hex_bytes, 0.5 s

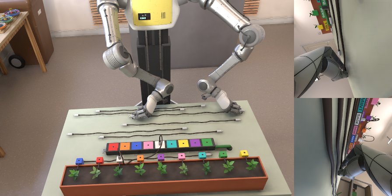R -126 984 1003, -89 45 1, -1 0 -100, 0, tips 16 37 136, 17 60 137, 7 47 73, -11 44 64. L 447 984 1010, 89 46 -1, 0 1 100, 0, tips 16 -37 136, 17 -60 137, 7 -47 70, -11 -45 62. Base. Camera 995, -4 65 76, 100 6 0

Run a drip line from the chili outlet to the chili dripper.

63C83E85E7E1A397FBFFF81D85F7C881D79C7B180080E7CE80080E7DB7CC7D567F7E6A257B1FFF8137937C38248717B88007F37F48007F47F7800800800
